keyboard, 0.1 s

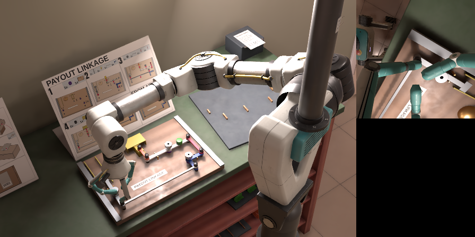R -230 1329 1013, 0 100 0, -54 0 84, 12, tips 0 5 196, 14 8 146, -13 8 146. Base. Camera 1395, -3 70 72, 100 4 0

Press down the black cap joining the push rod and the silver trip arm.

> a1 f1 w1 x3 thumb 0 0 1
